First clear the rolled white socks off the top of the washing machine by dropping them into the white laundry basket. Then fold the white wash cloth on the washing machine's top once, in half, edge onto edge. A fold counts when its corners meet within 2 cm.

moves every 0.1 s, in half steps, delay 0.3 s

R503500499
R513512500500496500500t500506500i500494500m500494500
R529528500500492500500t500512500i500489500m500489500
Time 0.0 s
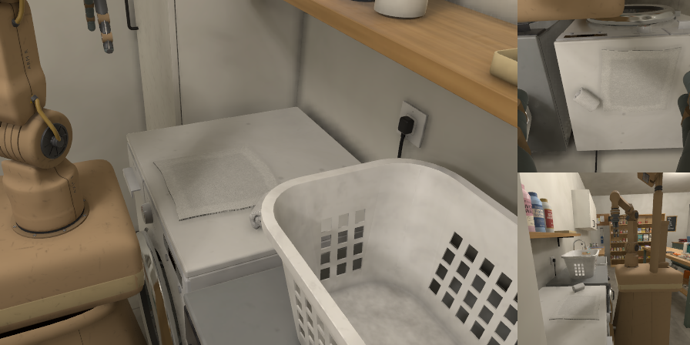C532 R436562454500600500461500592106t500437622i510562623m490562623e419529410

R544546500500486500500t500511500i500489500m500489500
R558564502500480500500t500510499i500490499m500490499
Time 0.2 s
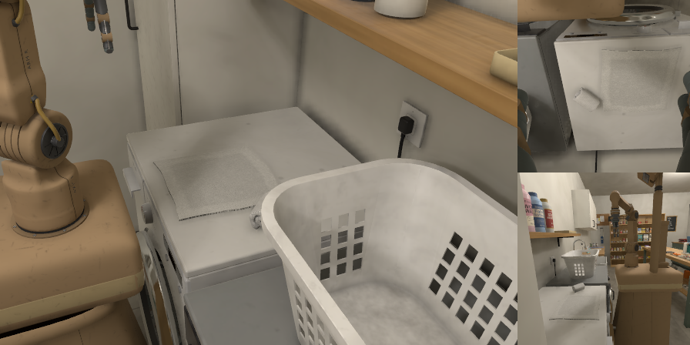C532 R437562454500600500460500592106t500437622i510562623m490562623e419529410

R566574504500478500500t500501500i500499500m500499500
R571578504501478498500t500511501i500491501m500491501
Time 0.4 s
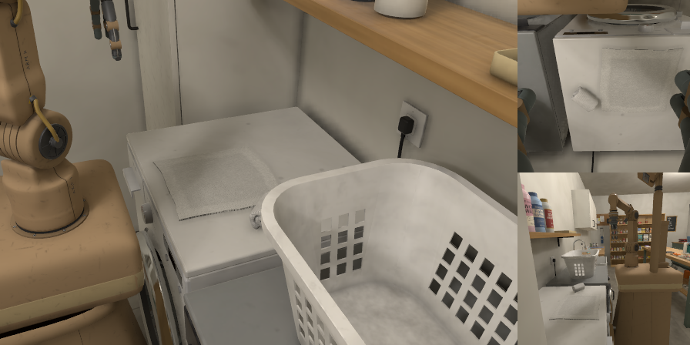C532 R440566454500600500457500590095t500445623i510554624m490554624e419529410

R571578504501476498500t500498500i500498500m500498500
R571578504501476498500t500500499
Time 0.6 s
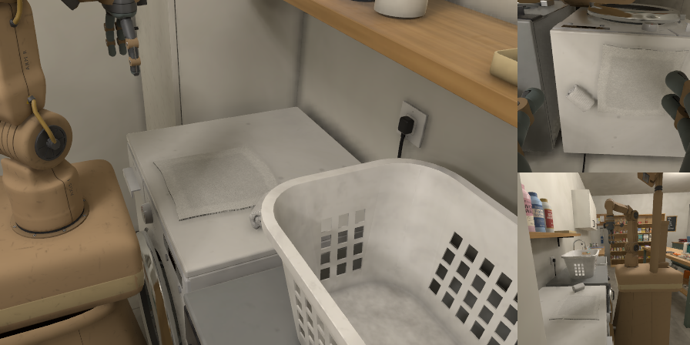C532 R447574455499600500449500586084t500450622i510549623m490549623e419529410

R573578504501476498500t500499500i500499500m500499500
R571578504501476498500t500514500i500490500m500490500
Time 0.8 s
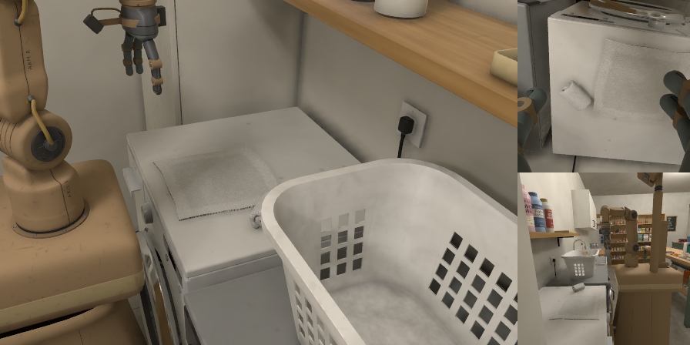C532 R454583455500600500442500582079t500453623i510547624m490547624e421529413

R571578504501476498500t500501500i500501500m500501500
R571578504501476498500
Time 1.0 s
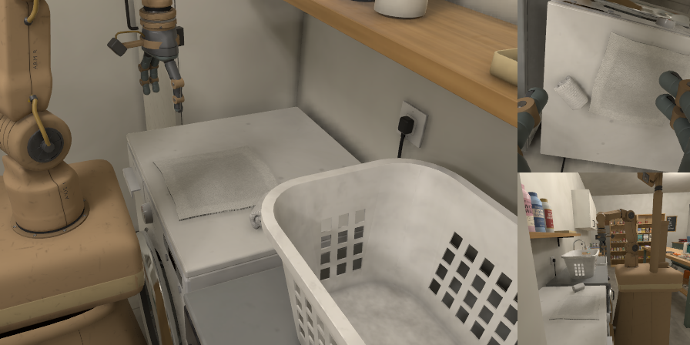C532 R462591456499600500435500576080t500451623i510546624m490546624e425529416

R571580504501476498500t500494499i500506499m500506499
R571580504501476498500
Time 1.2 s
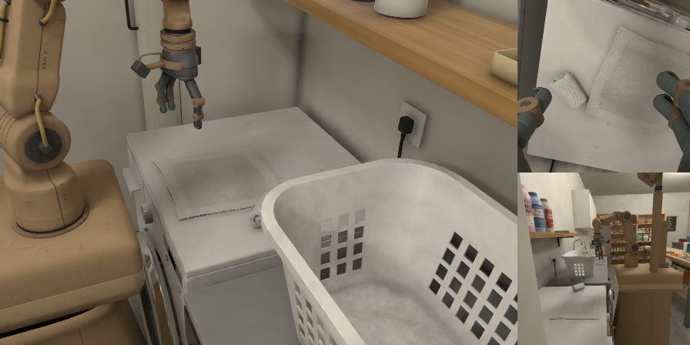C532 R469600456499600500428500570070t500457623i510542624m490542624e430531420

R571578504501476498500
R571578504501478498500
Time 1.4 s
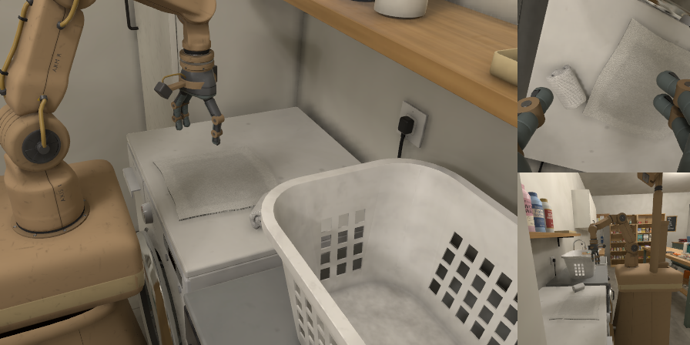C532 R477609456499600500422499563076t500454623i510545624m490545624e437533424

R569576503502484496500
R566570504502488496500
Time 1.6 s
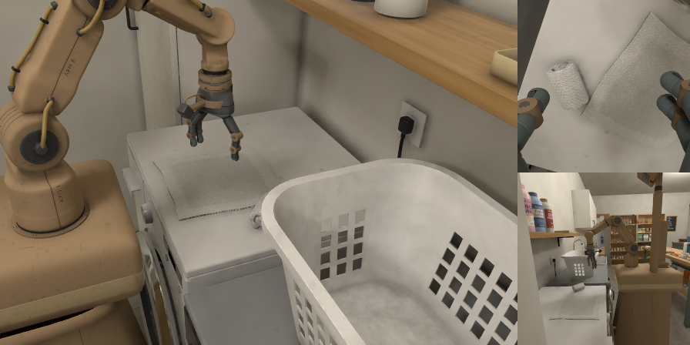C532 R484618457499600500417499556079t500453622i510546623m490546623e444538428

R554558503501490498500
R537540501501492498500
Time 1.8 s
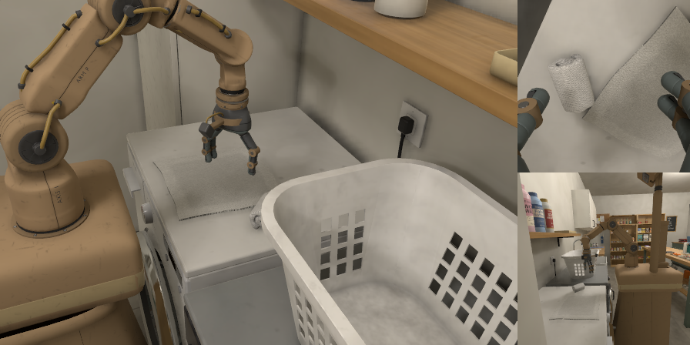C532 R494629457499600500412499548080t500452622i510547623m490547623e455547432

R522522501
hold
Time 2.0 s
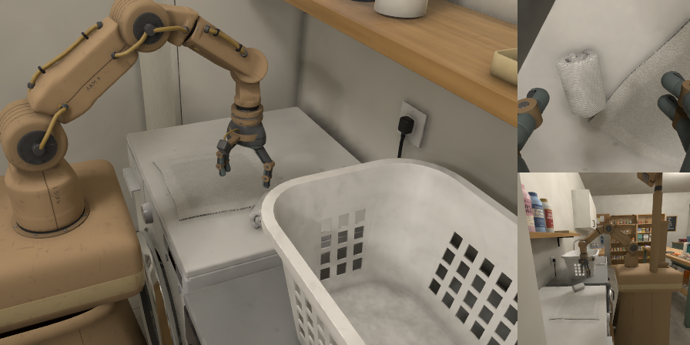C532 R499634457499600500411499546080t500452622i510547623m490547623e458550433

hold
R501500498
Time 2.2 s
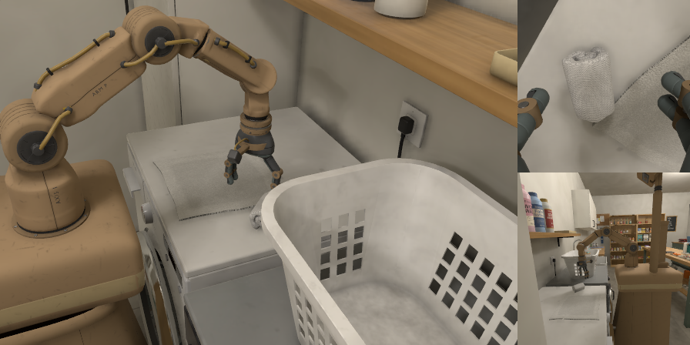C532 R502638458499600500410499543080t500452622i510547623m490547623e461555434

hold
hold
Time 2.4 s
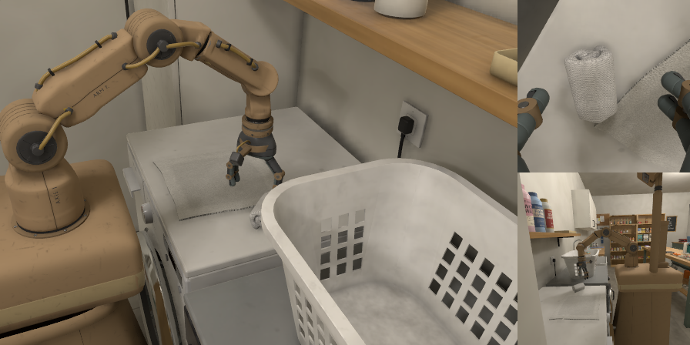C532 R502638458500600500410500543080t500452622i510547623m490547623e462556434

R503500497
hold
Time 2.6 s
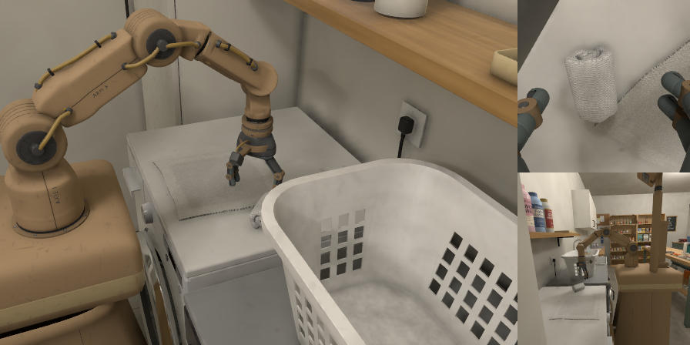C532 R502638458500600500410500543080t500452622i510547623m490547623e462556434

hold
R503502499t500502500i500499500m500499500
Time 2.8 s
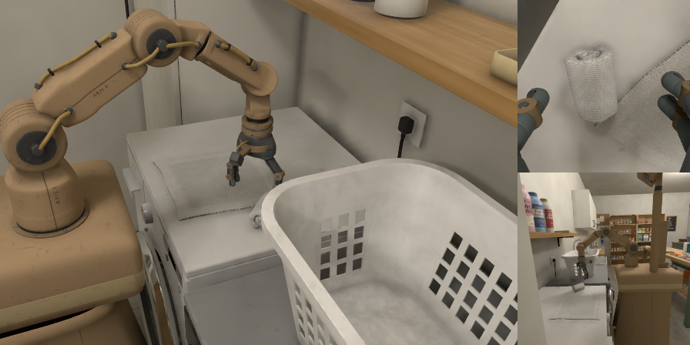C532 R503638458500600500410500543080t500452622i510547623m490547623e462556434

R508516506i500498500m500498500
R518532515
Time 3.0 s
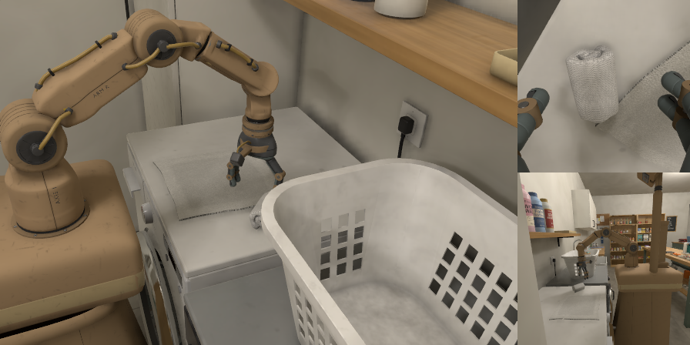C532 R503638457500600500410500543080t500452622i510547623m490547623e462556434

R527550523
R531564527
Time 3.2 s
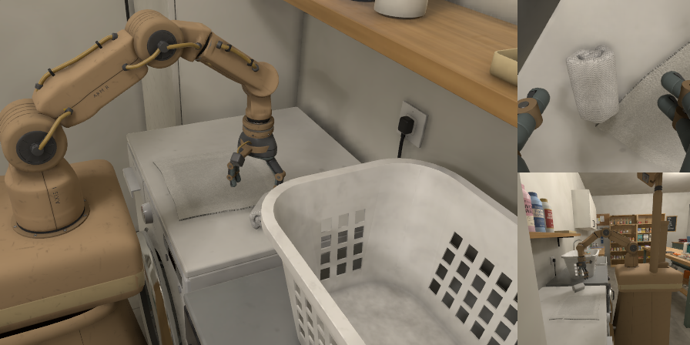C532 R503639458500600500410500543079t500453622i510547623m490547623e462557434

R524566520
R513560510
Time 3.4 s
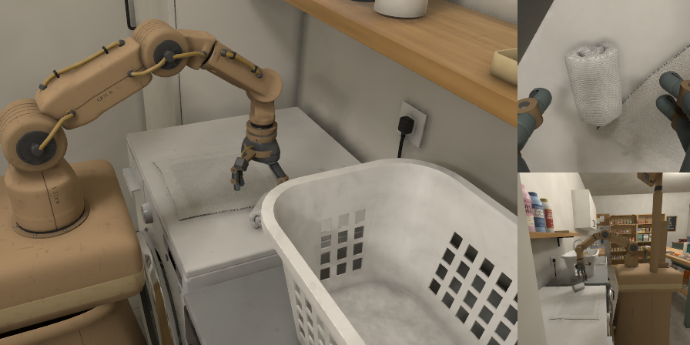C532 R505643460500600500410499543077t500454622i510545623m490545623e464561435

R505546504
R501532503
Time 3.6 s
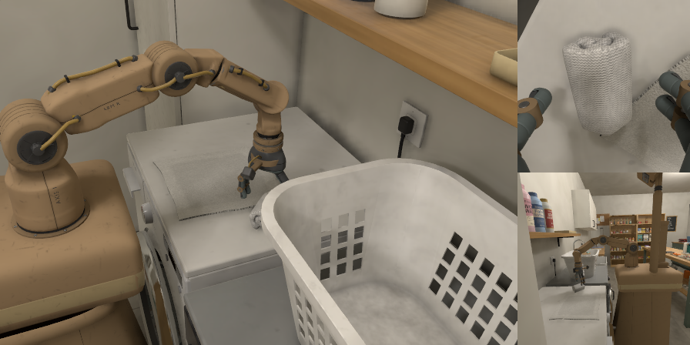C532 R509651463499600500410499543076t500454622i510545623m490545623e467570438

R502518501
hold
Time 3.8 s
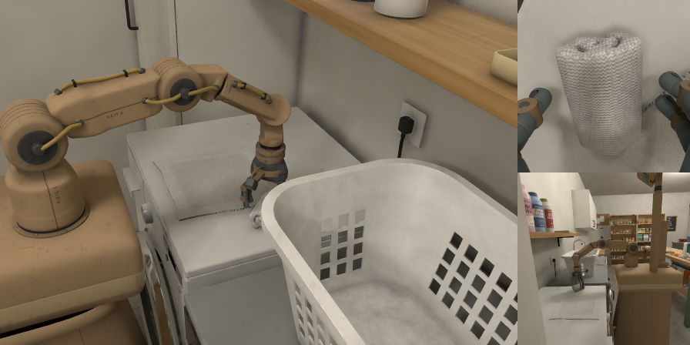C532 R509657464499600500410499543076t500454622i510545623m490545623e468577439

hold
hold
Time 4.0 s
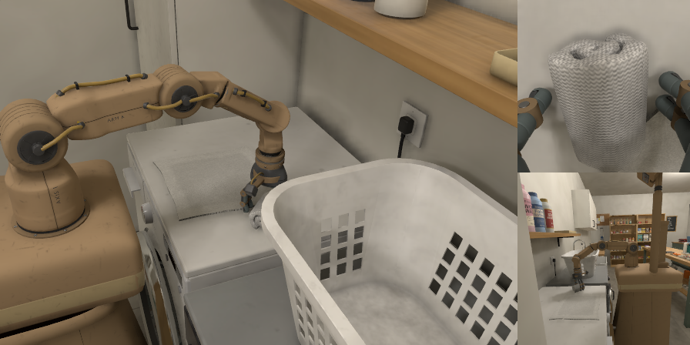C532 R509660464500600500410500543076t500454622i510545623m490545623e468581439

hold
Rt500501500i500497500m500497500
Rt500507500i500491500m500491500
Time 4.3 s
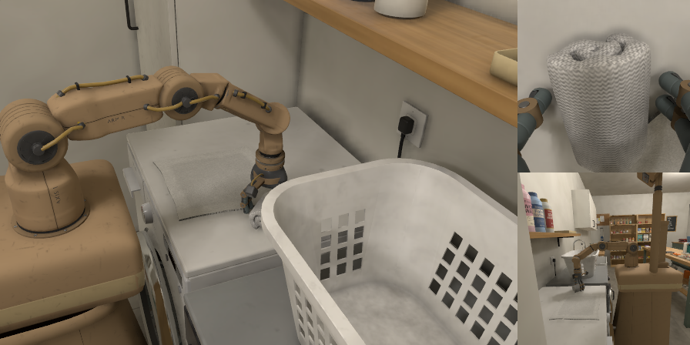C532 R510660464500600500410500543076t500454622i510545623m490545623e468581439

Rt500511500i500487500m500487500
Rt500510500i500487500m500487500
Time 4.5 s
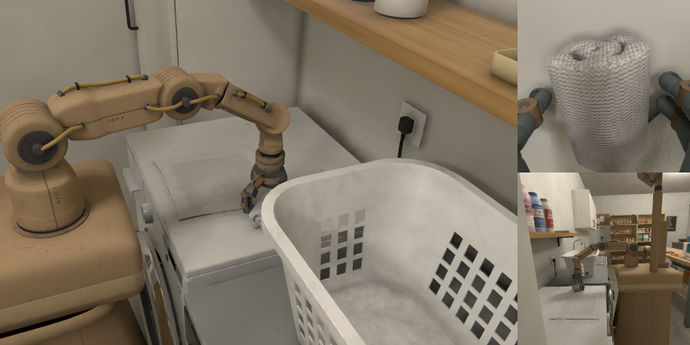C532 R510660464500600500410500543076t500454622i510545623m490545623e468581439

Rt500501500i500488500m500496500
Rt500501500i500497500m500496500
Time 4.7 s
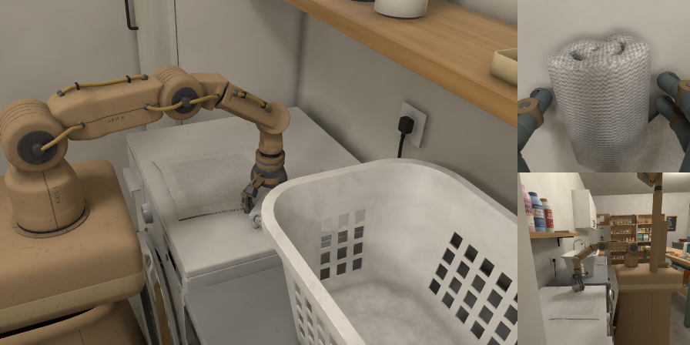C532 R510660464500600500410500543072t500456622i510542623m490542623e468581439

Rt500509500i500494500m500493500
Rt500517499i500492499m500489499
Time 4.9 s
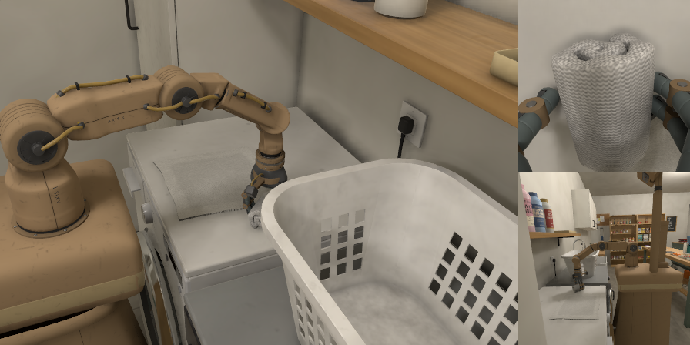C532 R510660464500600500410500543062t500460622i510536623m490537623e468581439

Ri500491499
Rt500518498i500486498m500485498
